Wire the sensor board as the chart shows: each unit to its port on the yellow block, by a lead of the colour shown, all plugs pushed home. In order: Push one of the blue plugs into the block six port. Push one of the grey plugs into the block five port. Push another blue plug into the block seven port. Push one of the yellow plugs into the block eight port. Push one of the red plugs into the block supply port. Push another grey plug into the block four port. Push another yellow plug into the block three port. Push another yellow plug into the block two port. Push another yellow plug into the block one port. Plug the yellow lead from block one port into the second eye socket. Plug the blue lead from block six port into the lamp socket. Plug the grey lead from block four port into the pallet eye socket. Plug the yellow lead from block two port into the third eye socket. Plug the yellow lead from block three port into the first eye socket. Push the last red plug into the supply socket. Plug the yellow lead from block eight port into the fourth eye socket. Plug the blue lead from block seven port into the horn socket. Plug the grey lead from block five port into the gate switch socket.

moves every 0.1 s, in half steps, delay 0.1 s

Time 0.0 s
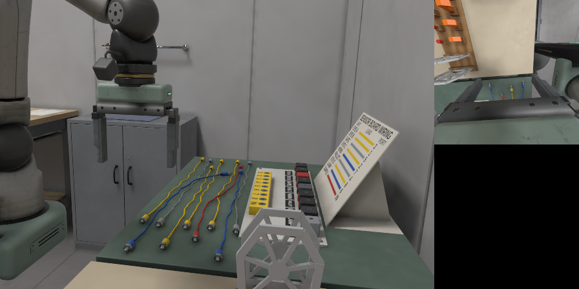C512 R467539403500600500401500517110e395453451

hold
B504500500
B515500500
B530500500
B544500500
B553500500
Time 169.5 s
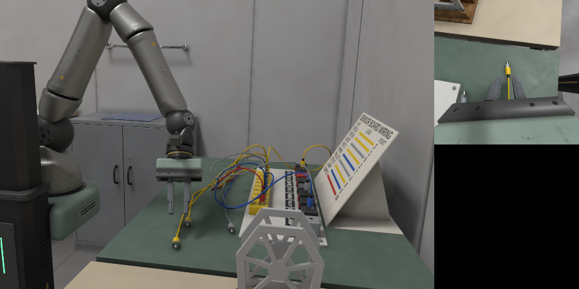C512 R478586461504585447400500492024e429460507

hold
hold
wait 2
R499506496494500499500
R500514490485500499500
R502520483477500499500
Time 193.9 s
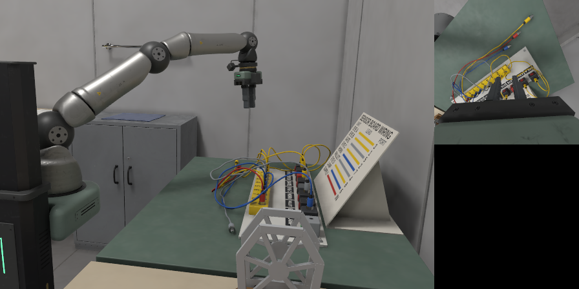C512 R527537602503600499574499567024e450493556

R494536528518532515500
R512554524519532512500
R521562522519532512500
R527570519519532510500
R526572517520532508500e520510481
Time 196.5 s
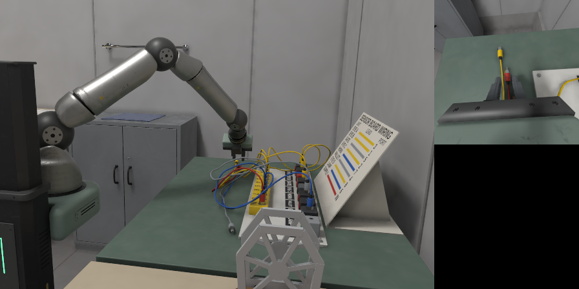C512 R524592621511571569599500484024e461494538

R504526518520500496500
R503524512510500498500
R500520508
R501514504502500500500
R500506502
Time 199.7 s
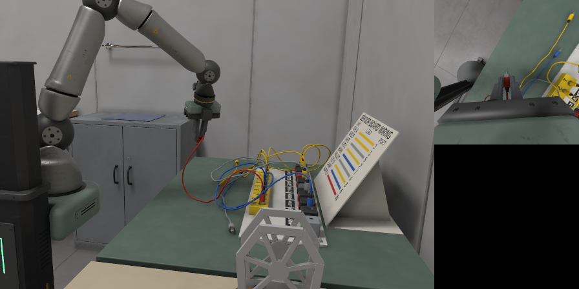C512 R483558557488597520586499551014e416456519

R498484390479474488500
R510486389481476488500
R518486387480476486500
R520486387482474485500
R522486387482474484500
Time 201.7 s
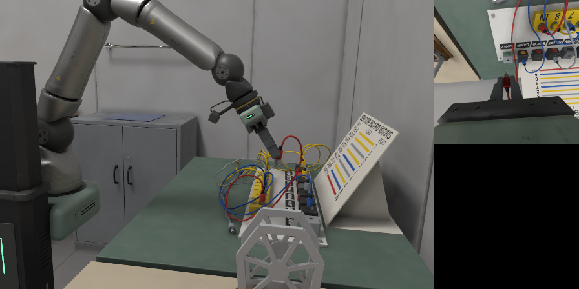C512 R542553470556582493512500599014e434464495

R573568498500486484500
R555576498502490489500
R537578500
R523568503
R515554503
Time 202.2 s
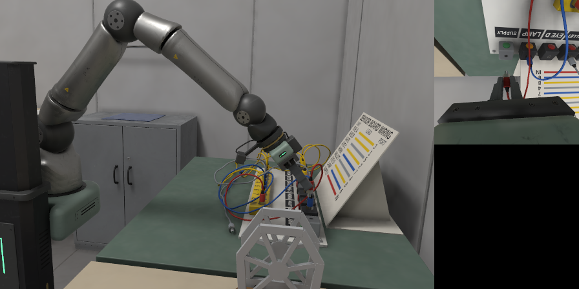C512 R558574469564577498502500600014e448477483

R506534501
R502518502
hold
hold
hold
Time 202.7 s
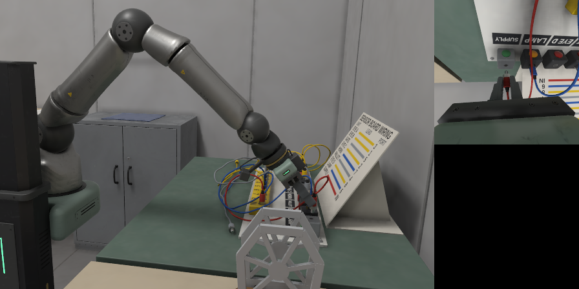C512 R559579469564577498502500600014e450479481

hold
hold
R498510500
R498520500500500498500
R500522500
R500520500
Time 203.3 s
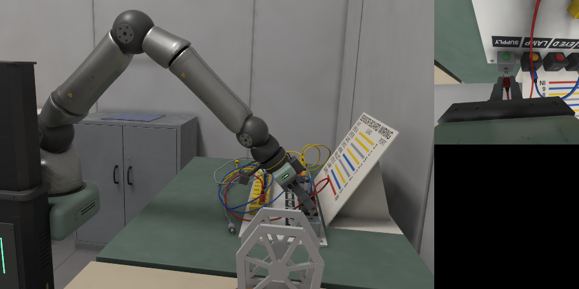C512 R559582469565576498502500600014e451481480

R500522500
R498528500500500502500
R496532501501500506500
R492532502
R492524502501498506500
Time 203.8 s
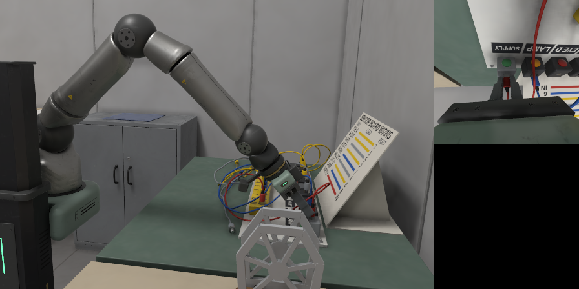C512 R559586469565576498503500600014e452483478

R494520501
R498510500501500504500
R502498500500500502500
R504496499500500500500
hold
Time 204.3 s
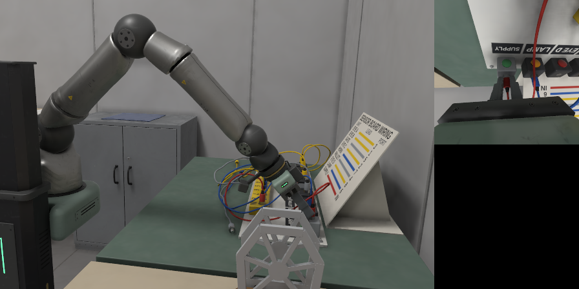C512 R559586469565576499502500600014e452483478

hold
hold
hold
R502498500
R500502500500500500510
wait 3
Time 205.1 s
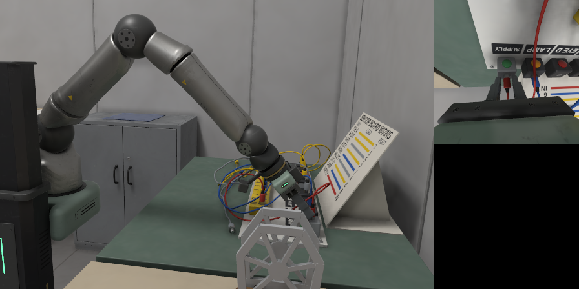C512 R559586469565576499502500600024e452483478

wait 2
R492490502501500504500
R482478502500500508500
R477458505501502512500
R474440510502508516500
R475420516500512518500
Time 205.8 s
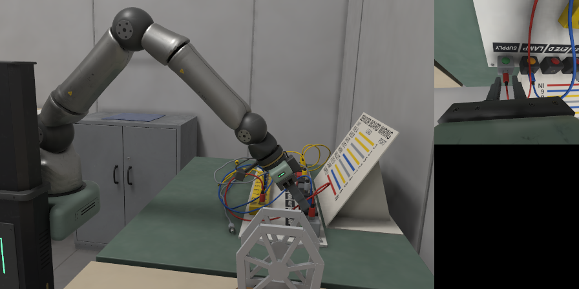C512 R554577470558582498504499600024e448476487

R480406521500516518500
R487400523502520516500
R492398526503522514500
R496398528503524512500
R497400531503524512500
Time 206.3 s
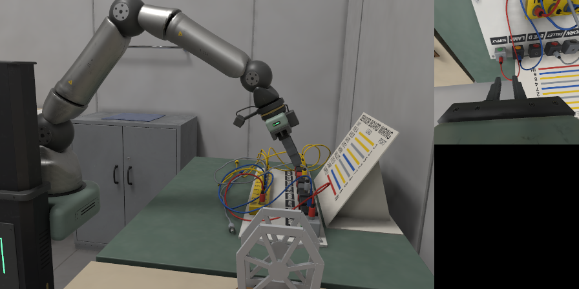C512 R550547478544589489525499597024e442468506

R493412541503524514500
R491430551503522514500
R489450570505522513500
R484470585505524515500e505506530
R482486596508524517500e507510533
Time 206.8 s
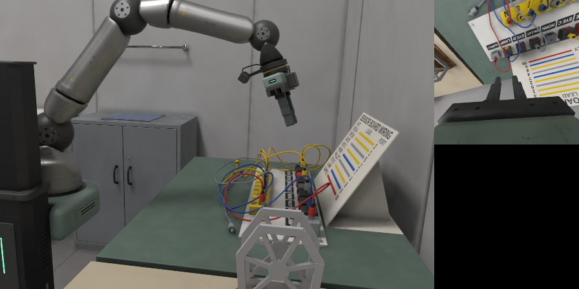C512 R547532494530594486544500590024e440467515

R482496602510522516500e513512538
R481502609510522516500
R479502609510522516500
R479500609512522516500
R481500609514522515500
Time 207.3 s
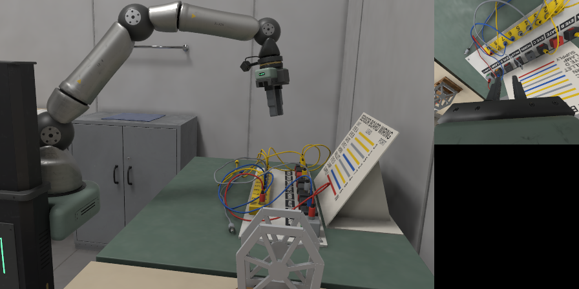C512 R541532526511599491564500577024e444472526

R481500607513524513500
R481500609513524513500
R479500609513522513500
R481500607515522513500
R481498607517522511500
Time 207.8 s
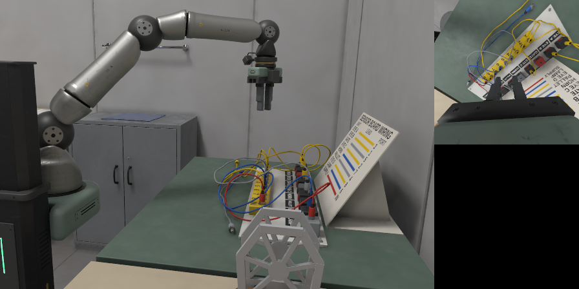C512 R535531556498600503580500560024e448478535

R481500607517524511500
R481500609517524511500
R483502606516522509500
R480506605516522509500
R481514600518522508500
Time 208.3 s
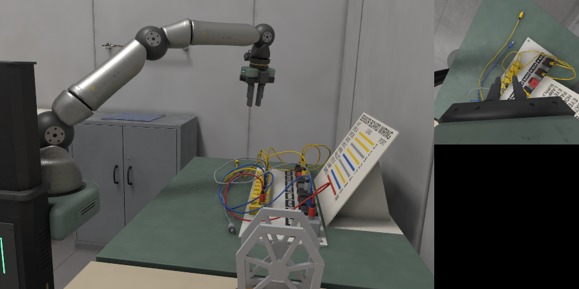C512 R530532586491598519591500541024e450484543

R484530592518522506500
R484546584518524506500
R483564580520524506500
R485574573519522504500
R487578569519522502500
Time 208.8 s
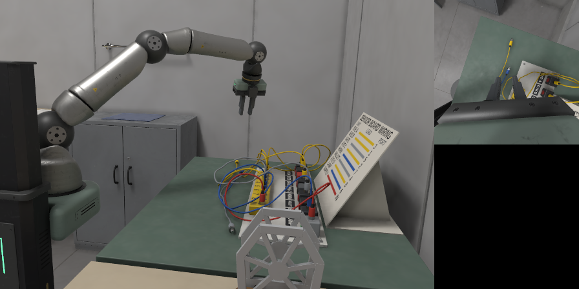C512 R526546606492593536598500522024e448486549

R486582567519524502500
R488584564519524502500
R491586561518522500500
R493590559518522500500
R494590555518522498500
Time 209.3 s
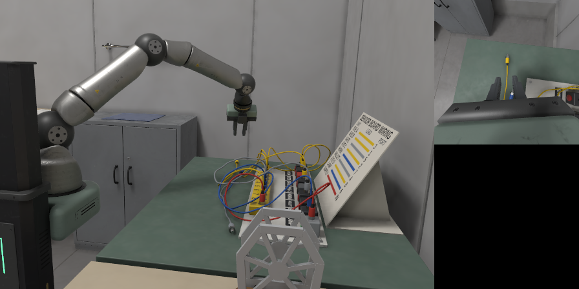C512 R523572626501584554600500498024e448489554

R494582546516520498500
R496568538514518499500
R498550527512514497500
R500532516507508496500
R500514508
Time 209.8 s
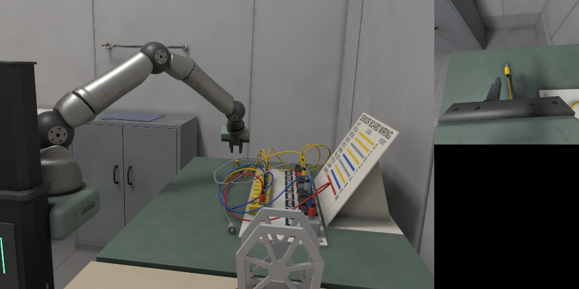C512 R522586634510578562599500485024e450494556

hold
R500500500500500500500
hold
R500500500
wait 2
R501506506506498501500
R503512512514496499500
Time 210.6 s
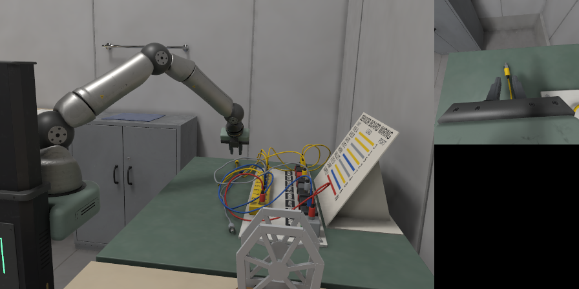C512 R522587634510578562599500485024e451495556

R504518520522496497500
R504520526526494496500
R506524525528492498500
R507524523528492498500
R504524518520496498500
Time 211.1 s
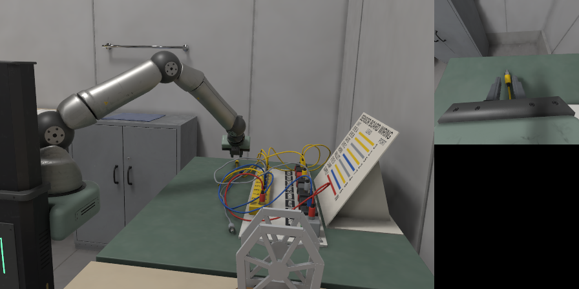C512 R523593640507562578600500491024e463505548

R501524514510498500500
R500518510
R501514506502500500500
R500506502
R500504500
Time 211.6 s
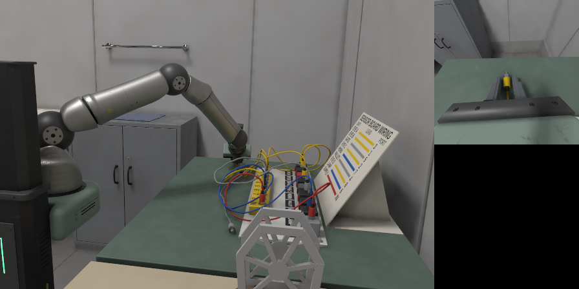C512 R523598643506556583600500492024e466510547

hold
R500500500500500500476
hold
hold
hold
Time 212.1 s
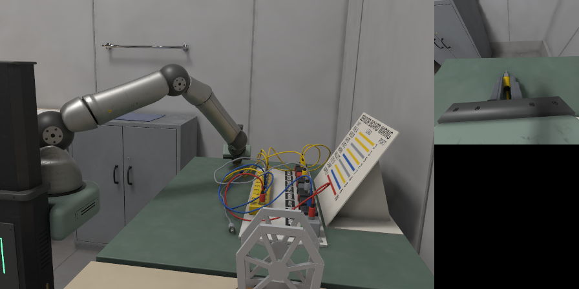C512 R523598643506556583600500492014e466510547

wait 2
R500488498498498500500
R497474495496496501500
R487458487494492501500
R478444476488488501500
R467432460482484500500
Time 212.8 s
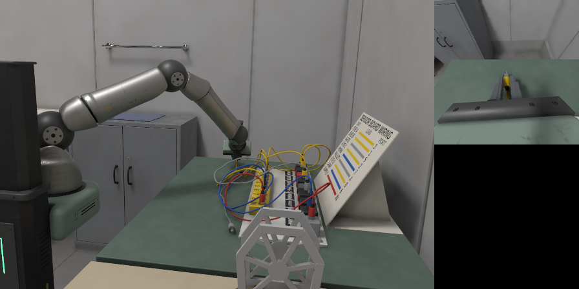C512 R522591641502559581600500497014e462502547

R455426446480480500500
R449424438477476499500
R446428432475474497500
R445436426475474497500
R447446418475474497500
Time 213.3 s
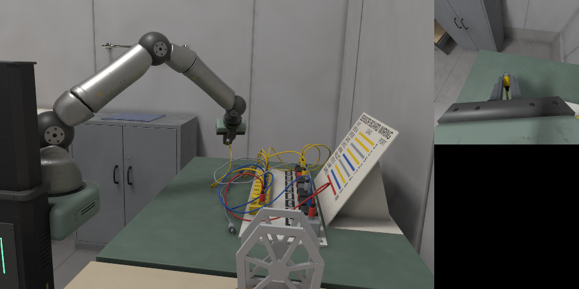C512 R509571625489574566599499517014e447481544

R451458408474474495500
R452468404474474494500
R455476399476474493500
R456480395476474493500
R458482393475474491500
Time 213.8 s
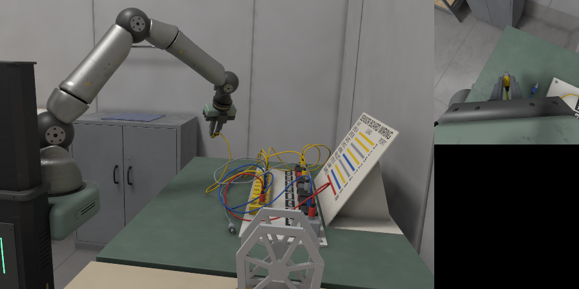C512 R496561599481588544592500540014e433468536

R460482392477474489500
R469482390479474488500
R482482389479474486500
R494482389479474486500
R504482388479474486500
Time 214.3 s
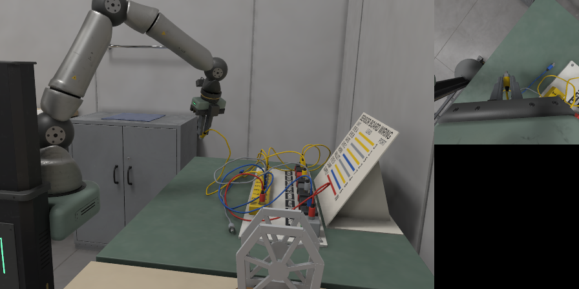C512 R488556569484596521580500561014e420459526

R512482387480474484500
R516482386482474484500
R520480389482474482500
R528480393482474482500
R540480403484474481500
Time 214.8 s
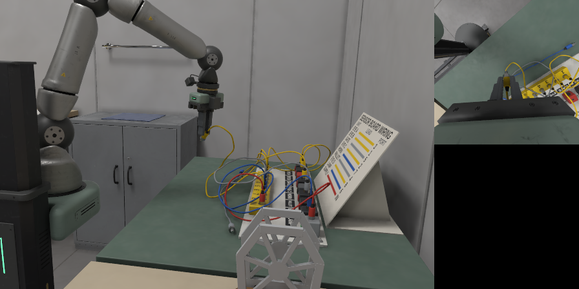C512 R493550536499600500560500580014e412455519

R556480412485476479500
R575478424487476478500e513502485
R586478434487474478500
R593480438489476478500
R596482444490476475500
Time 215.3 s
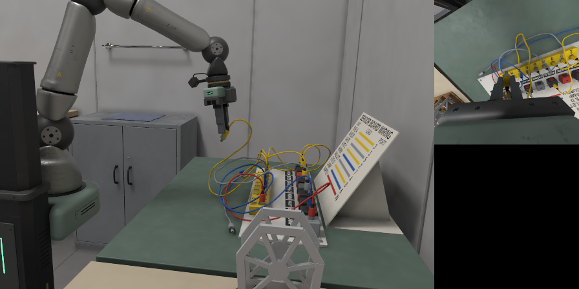C512 R513544515520598490540501592014e417456516

R600492451492474475500
R602506461492474475500
R603522473492476475500
R604534481494476475500
R601544486497476476500
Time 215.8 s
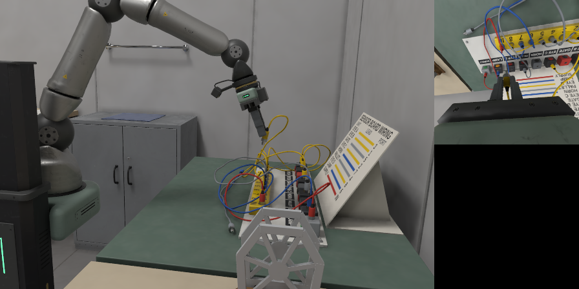C512 R538546505541591491520501598014e432462514

R596552491499478478500
R583564494500482482500
R565572496501486485500
R547580498500492490500
R531582499
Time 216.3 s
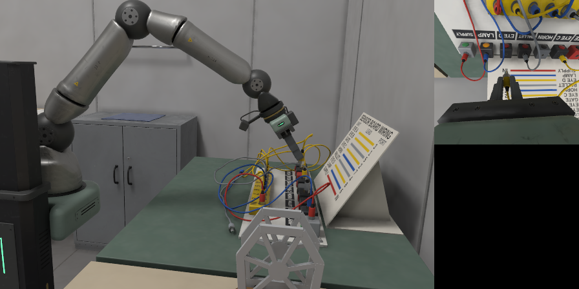C512 R561563502556583498503501600014e449474509

R519572502
R511556502
R504534501
R502518500
hold
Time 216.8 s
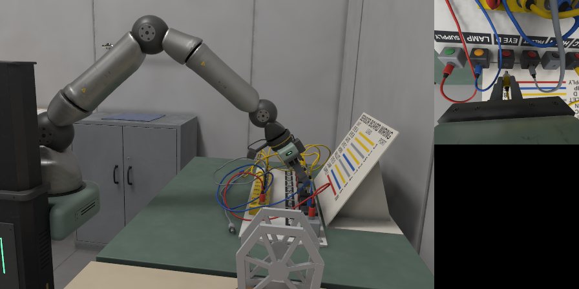C512 R565578502557582498502501600014e456480508

hold
hold
hold
hold
R500510502502500498500
R500518502
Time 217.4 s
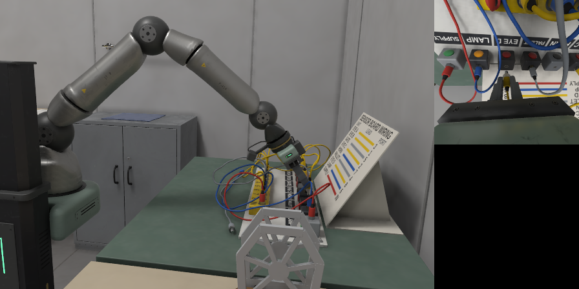C512 R565579502557582498502501600014e456480508

R500520500
R500520500
R498524500
R498528500500500502500
R494532501501500506500
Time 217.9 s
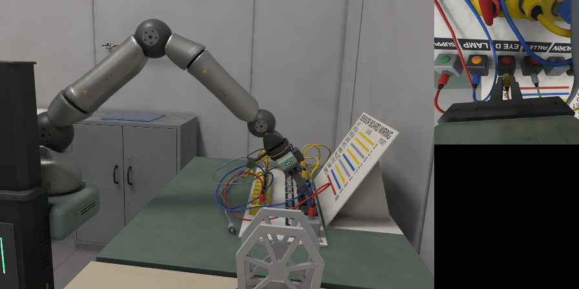C512 R565584502558581498502500600014e458482507

R492532502
hold
hold
R498510500499500504500
R502498500500500502500
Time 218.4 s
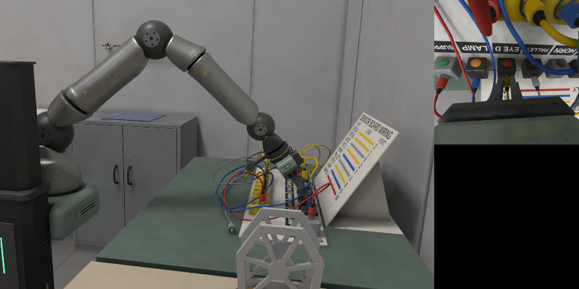C512 R564585502559581498502500600014e458483507

R504496501
R504494501
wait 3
R502498500
R500502500500500500510
hold
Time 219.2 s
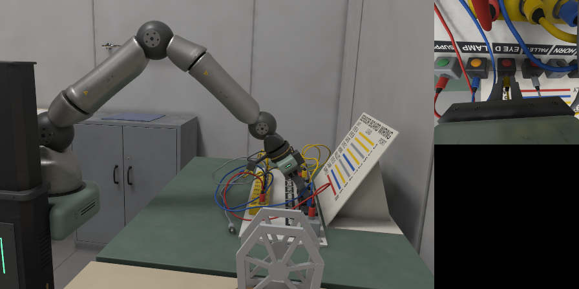C512 R565585502557582499502500600014e459483507

hold
hold
hold
hold
R492490502501500504500
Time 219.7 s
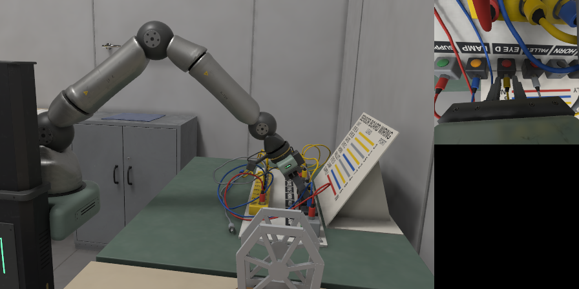C512 R565586502557582499502500600024e459483507

R484476502500500508500
R479456505501504514500
R475440510502510518500
R476420513502516518500
R478408519502522520500e471476533
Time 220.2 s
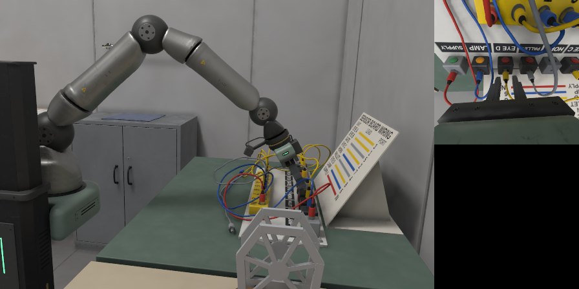C512 R559574504547588497508499600024e452477513

R485402524502528518500e478484531
R490400527502530516500
R490400529503532516500
R490404529505532515500
R487416536505532515500
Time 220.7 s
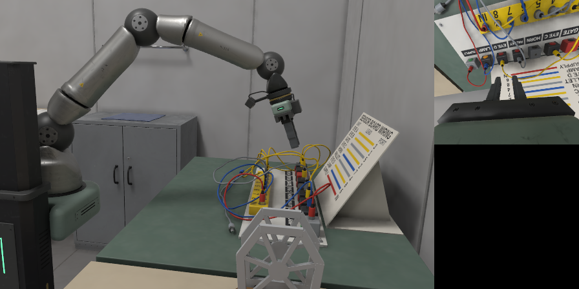C512 R555544512529595489537499593024e448474520

R484428547507530515500
R479450564510530516500
R473470574510532516500
R470488587510530516500
R466496594514530515500
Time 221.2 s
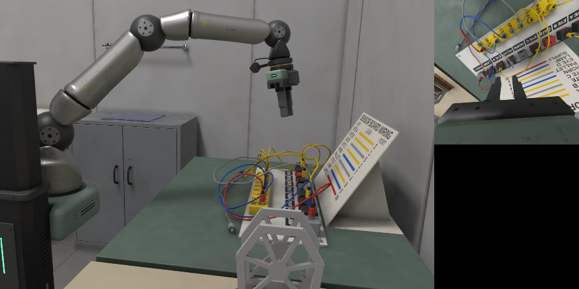C512 R549532527514599490561499580024e451479527

R464500596516530515500
R464500594516530515500
R466500596516530515500
R466500596517528513500
R465502592517528513500
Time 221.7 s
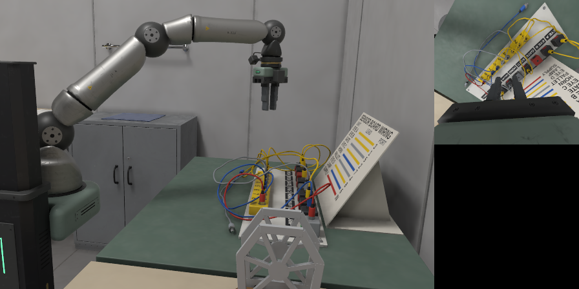C512 R540532554499600503581499559024e452482535

R466508587519530510500
R472526578519530510500
R474542565520530508500
R480562549520530508500
R482576537520530506500
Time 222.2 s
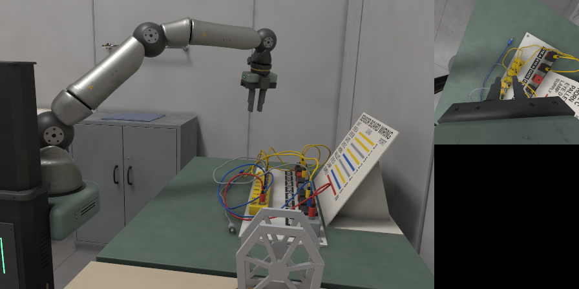C512 R531541576493597524595500530024e448480538

R485588532521530503500
R485590532521530503500
R487590534521530502500
R488590539521530502500
R487588544520530500500
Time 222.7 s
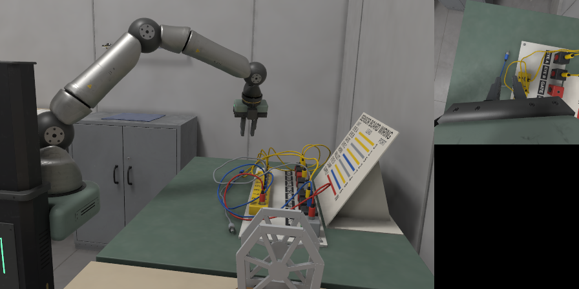C512 R527566586500590544600500501024e446478539

R489584543520530498500
R491574541518526498500
R493562534516522497500
R495546526512516497500
R495528515508510498500
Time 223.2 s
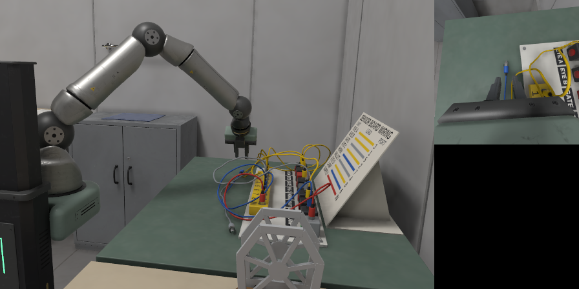C512 R524585596512582556598500479024e450482539

R498512509504506499500
R498504502
hold
hold
hold
R501504506506500499500
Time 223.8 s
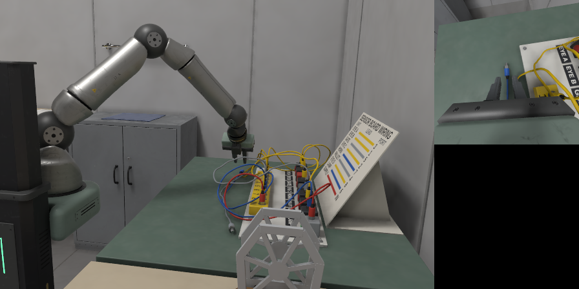C512 R524586597514581557597500476024e450482539

R505512511514500497500
R505520515520500496500e534518462
R505524521525502494500e543526452
R507524523529502493500
R507524523527502492500
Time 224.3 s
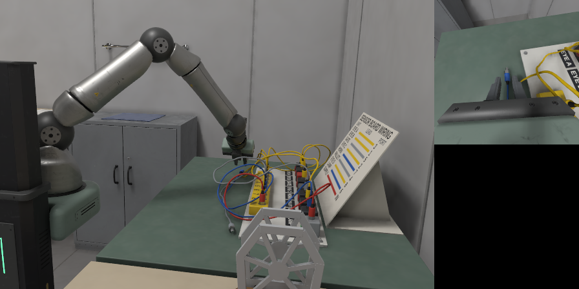C512 R525592602518568572597500475024e459488529

R506524517517502494500
R503524512510500498500
R502520508
R503516503
hold
